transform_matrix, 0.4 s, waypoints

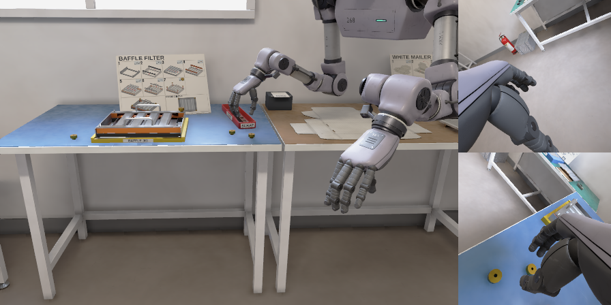R 369 -284 877, 0 0 -100, 98 -18 0, 40, tips 15 19 125, 23 74 126, 5 74 125, -13 75 122, -34 75 109. L 594 425 885, 0 0 -100, -100 0 0, 96, tips 15 12 123, 26 -105 124, 5 -106 125, -16 -106 122, -40 -102 103. Base. Camera 1176 866 1225, -51 -79 -34, -84 54 1
right matrix: 0.180 0.984 0.001 0.369 0.984 -0.180 -0.004 -0.284 -0.004 0.002 -1.000 0.877; gripper: 0.040; thumb: 0.015 0.019 0.125; index: 0.023 0.074 0.126; middle: 0.005 0.074 0.125; ring: -0.013 0.075 0.122; little: -0.034 0.075 0.109
left matrix: 0.000 -1.000 0.000 0.594 -1.000 0.000 0.000 0.425 0.000 0.000 -1.000 0.885; gripper: 0.096; thumb: 0.015 0.012 0.123; index: 0.026 -0.105 0.124; middle: 0.005 -0.106 0.125; ring: -0.016 -0.106 0.122; little: -0.040 -0.102 0.103
base: 0.000 0.000 0.000

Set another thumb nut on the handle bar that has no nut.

right matrix: -0.003 1.000 -0.002 0.355 1.000 0.003 -0.002 -0.254 -0.002 -0.002 -1.000 0.827; index: 0.023 0.075 0.126; ring: -0.013 0.074 0.122
